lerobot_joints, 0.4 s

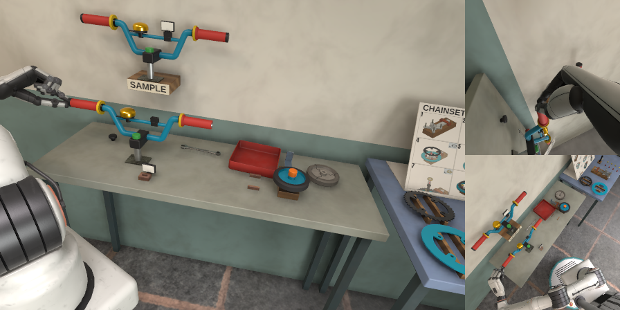R joints -79 52 72 -122 110 50, 456 578 971, 66 -54 -51, 73 34 59, 0, tips 22 56 177, 24 75 179, 9 62 106, -14 57 94, -30 56 85. Torso joints 463. Base. Camera -29 -403 1377, 74 42 -52, 54 -83 10
{"j1.pos": -79.2, "j2.pos": 52.0, "j3.pos": 71.9, "j4.pos": -121.5, "j5.pos": 110.0, "j6.pos": 49.9, "grip.pos": 0, "thumb_x.pos": 21.5, "thumb_y.pos": 56.0, "thumb_z.pos": 177.2, "index_x.pos": 23.7, "index_y.pos": 74.8, "index_z.pos": 178.9, "middle_x.pos": 9.0, "middle_y.pos": 61.9, "middle_z.pos": 105.7, "ring_x.pos": -13.9, "ring_y.pos": 57.1, "ring_z.pos": 94.0, "little_x.pos": -29.9, "little_y.pos": 55.7, "little_z.pos": 84.6, "t1.pos": 462.8, "forward.pos": 0.0, "left.pos": 0.0, "turn_left.pos": 0.0}

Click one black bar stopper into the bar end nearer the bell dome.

{"j1.pos": -79.0, "j2.pos": 51.5, "j3.pos": 72.9, "j4.pos": -121.5, "j5.pos": 109.7, "j6.pos": 50.4, "grip.pos": 0, "thumb_x.pos": 22.0, "thumb_y.pos": 64.5, "thumb_z.pos": 173.7, "index_x.pos": 24.9, "index_y.pos": 65.1, "index_z.pos": 175.4, "middle_x.pos": 9.0, "middle_y.pos": 62.0, "middle_z.pos": 99.3, "ring_x.pos": -13.8, "ring_y.pos": 57.1, "ring_z.pos": 88.8, "little_x.pos": -28.2, "little_y.pos": 56.8, "little_z.pos": 79.5, "t1.pos": 462.8, "forward.pos": 0.0, "left.pos": 0.0, "turn_left.pos": 0.0}
